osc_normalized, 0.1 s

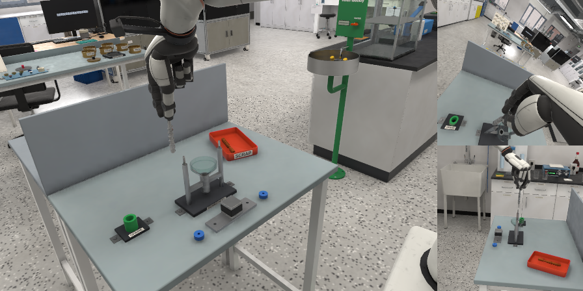R 687 160 299, 2 1 -100, 88 -48 2, 2, tips 22 53 176, 33 74 177, 9 78 178, -15 61 79, -31 60 72. Base. Camera 136 623 574, 58 -67 -47, -77 -63 -5

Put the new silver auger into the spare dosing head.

[-0.027, -0.136, -0.022, -0.001, -0.003, -0.154, 1.00, 0.000, 0.000, 0.000, 0.000, 0.000, 0.000, 0.000, 0.000, 0.000, 0.000, 0.000, 0.000, 0.000, 0.000, 0.000, 0.000, 0.000, 0.000]
